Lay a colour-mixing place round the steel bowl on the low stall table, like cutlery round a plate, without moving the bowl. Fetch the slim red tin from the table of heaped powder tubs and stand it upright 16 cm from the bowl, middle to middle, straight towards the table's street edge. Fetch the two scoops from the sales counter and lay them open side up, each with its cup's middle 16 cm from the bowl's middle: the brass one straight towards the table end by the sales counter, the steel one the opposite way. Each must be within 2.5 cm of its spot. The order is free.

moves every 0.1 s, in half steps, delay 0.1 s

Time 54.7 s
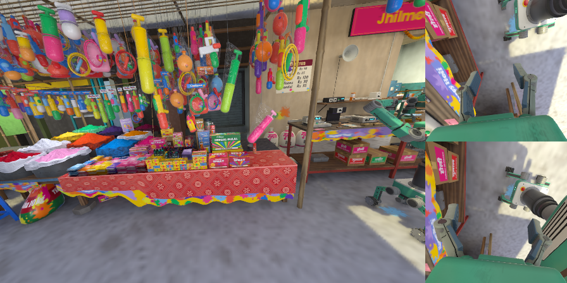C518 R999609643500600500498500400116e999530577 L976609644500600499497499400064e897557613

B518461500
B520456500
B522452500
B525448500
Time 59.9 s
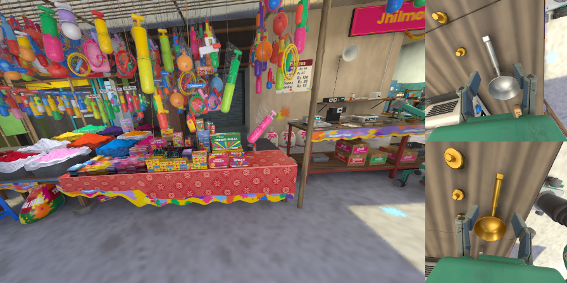C518 R999623745500600500493500400064e999543677 L999623752500600500487500401064e999571699

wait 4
L504496496
hold
hold
hold
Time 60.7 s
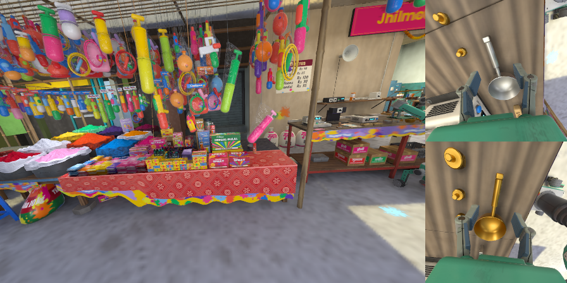C518 R999623745500600500493500400064e999543677 L999623752500600500487500401064e999571699

R504520502500496502500 L502518498500494502500
R508542505502494502496 L502540500502490502495
R510550505500494500500 L502550502500490502500
R508540503500494500488 L502544500500492500488
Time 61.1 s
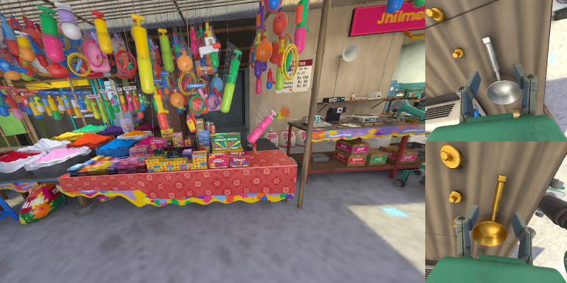C518 R999629746500600500495500400064e999544679 L999628753499600500491500400064e999572700

R504534500 L502534498
R502528498 L502528498
R500516498 L500516498
hold
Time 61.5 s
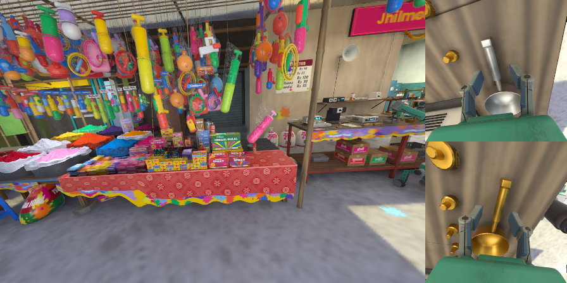C518 R999636747500600500498500400052e999546682 L999636753499600500494500400052e999574701

hold
R502496496502500500460 L502496496500500500460
R502496498500500500460 L502496496500500500460
R502496498500500500460 L502496498500500500460
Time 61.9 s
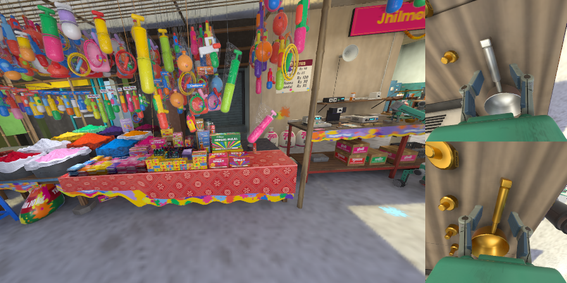C518 R999636747500600500498500400052e999547682 L999636753500600500494500400052e999575701

L502496498500500500460
R502498498500500500460 L502496498500500500468
R502498498500500500481
hold
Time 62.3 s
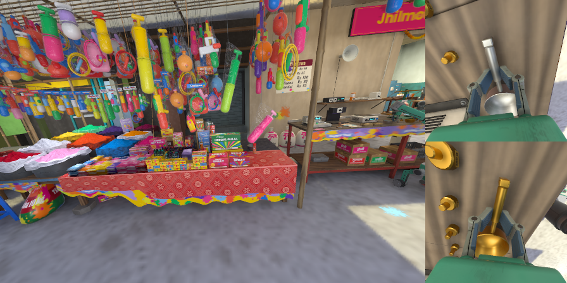C518 R999636747500600500498500400015e999547682 L999636753500600500494500400015e999575701

hold
hold
hold
R500478496 L500474496
R501458492 L499450492
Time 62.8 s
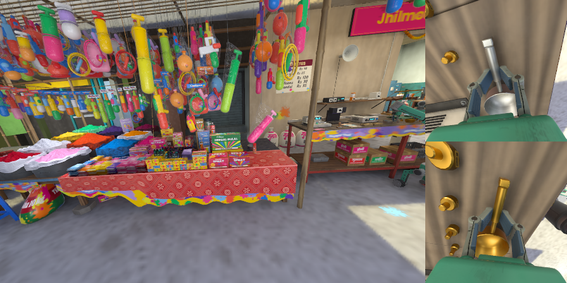C518 R999636747500600500498500400015e999547682 L999636753500600500494500400014e999575701

R503448484 L489442481502498500500
R506454476 L478454470
R507464462 L463468459500496502500
R508472448 L450478450498494502500
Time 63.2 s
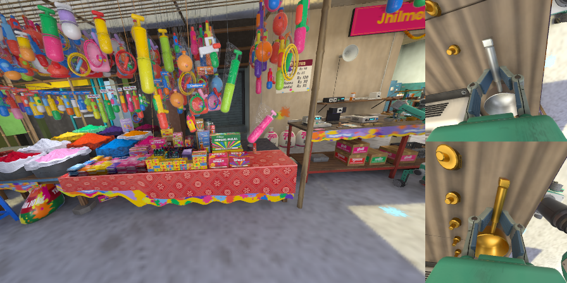C518 R999628744500600500498500400015e999543678 L999627750500600501495501400014e999571697

R511480437 L440482443500494500500
R511484433 L438484441500494500500
R512484431 L438486443500494502500
R514484429 L438486443498494502500
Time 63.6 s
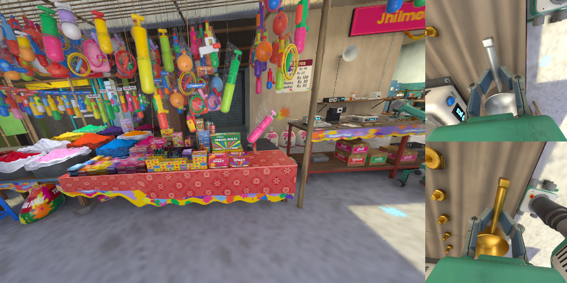C518 R999624732500600500498500400015e999538668 L999624739500600501499501400014e999570688

R514484429 L438484441498492502500
R514484429e537488459 L438484441498492500500
R514484429e554496472 L440484441500494502500
R513486435e562504481 L444486447500494502500
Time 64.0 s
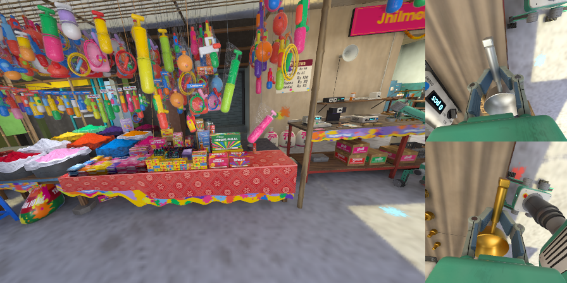C518 R999621718500600500498500400015e999533657 L999621727500600501504501400014e999573676

R509490459e541506493 L467490465
L487494487
hold
hold
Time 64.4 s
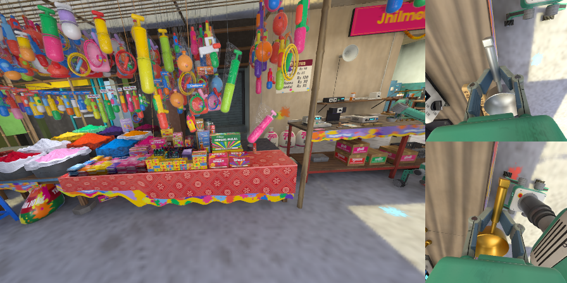C518 R999620709500600500498500400015e999534654 L999620719500600501507501400014e999576669

hold
L502496496
hold
hold
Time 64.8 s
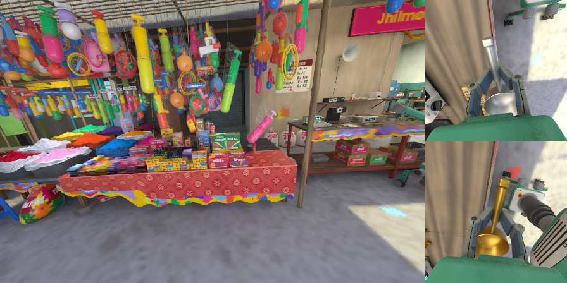C518 R999620709500600500498500400015e999534654 L999620719500600500507501400014e999576669

B500502500
B498505500
B495511500
B492518500
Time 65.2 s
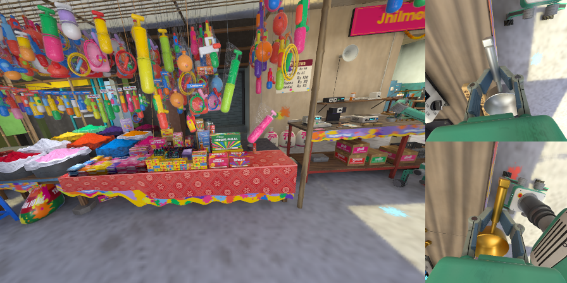C518 R999620709500600500498500400015e999534654 L999620719499600500507500400014e999576669

R496496496502500500500 B489524500
B486529499
B484535499
B482540500
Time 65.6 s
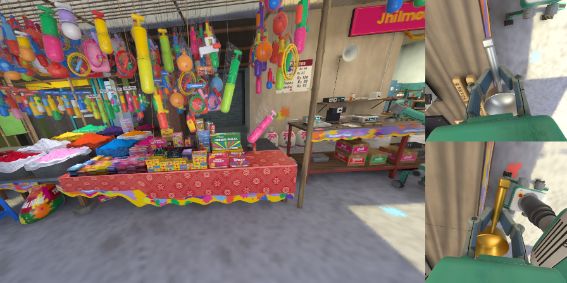C518 R999620704500600500498500400015e999534650 L999620714499600500507500400014e999576665

B479544500
B477549500
B475553499
B473557499
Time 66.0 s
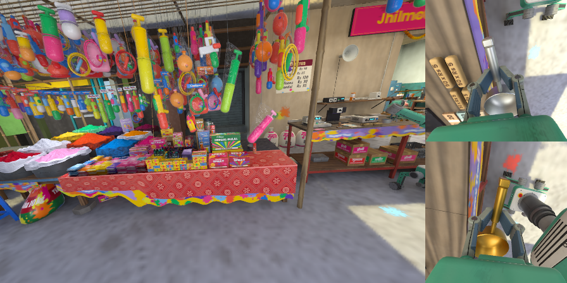C518 R999620697500600500498500400015e999534642 L999620707499600500507500400014e999576657

B472560500
B471563500
B470566500
B469568499
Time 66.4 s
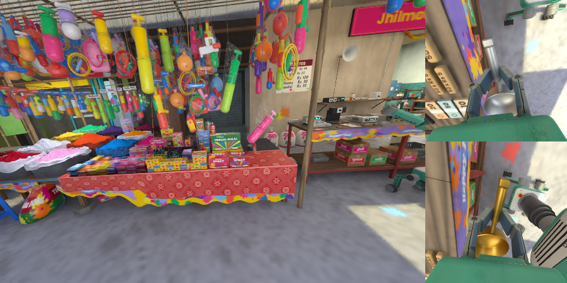C518 R999620684500600500497500400015e999534631 L999620695499600500506501400014e980576646

B468569499
B468569500
B468569500
B468569499
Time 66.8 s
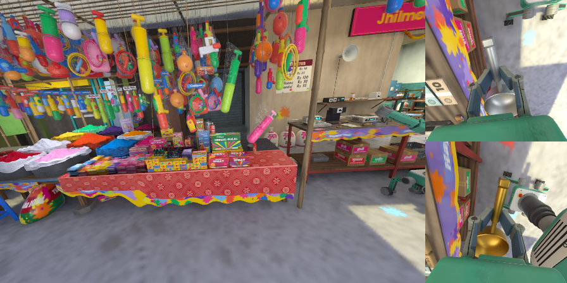C518 R999620672500600501497500400015e999534618 L999620682499600501506501400014e951576634

B468568499
B469567500
B470564500
B471562500
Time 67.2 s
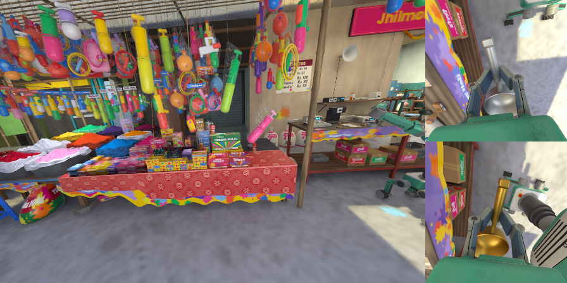C518 R999620659500600501497501400015e999534605 L986620670500600501506501400014e922576622

B473559499
B474556499
B476552500
B478547500
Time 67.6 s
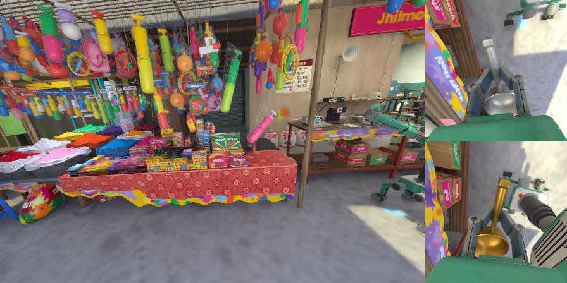C518 R999620649500600500497500400015e999534594 L962620660500600501506501400014e897576611

B480542500
B482538500
B485533500
B488527500
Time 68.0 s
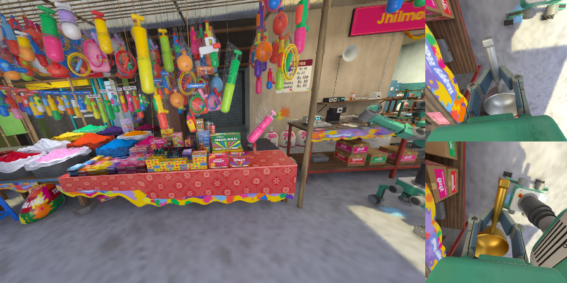C518 R999620641500600501497501400015e999534586 L944620652500600501506501400014e879576604

B491521500
B493515500
B496509500
hold
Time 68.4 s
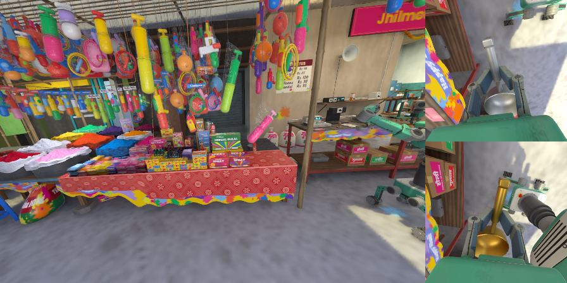C518 R999620638500600500497500400015e999534582 L936620649500600501506501400014e870575600

B498504500
B496508500
B493515499
B491521499
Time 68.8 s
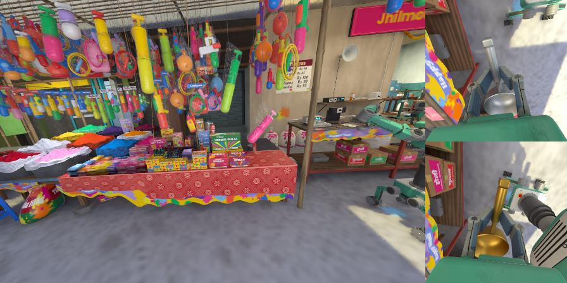C518 R999620637499600500497500400015e999534581 L935619648499600500506501400014e867575599

B489527500
B486532500
B483537500
B481541500
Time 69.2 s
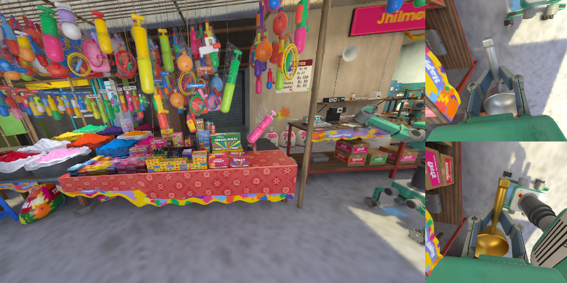C518 R999620632500600500497500400015e999534577 L922620643499600500506500400014e856576594

B480545500
B478550500
B476554500
B474558500
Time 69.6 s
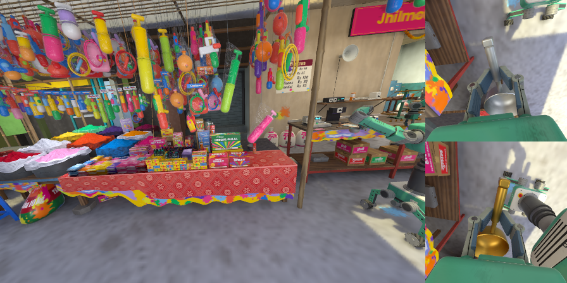C518 R999620624500600500497500400015e999534569 L903620635499600500506500400014e837576586

B473561500
B471564500
B470566500
B470568500
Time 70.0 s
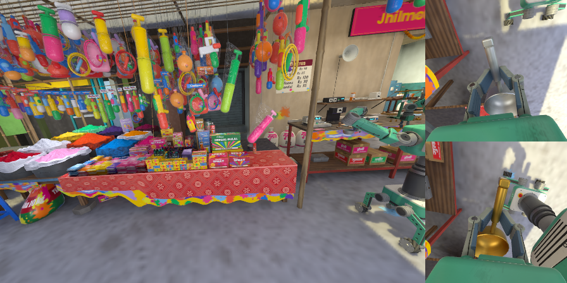C518 R986620613500600500497500400015e999534559 L876620624499600500506500400014e812576576

B470569500
B469570500
B469570500
B468570500
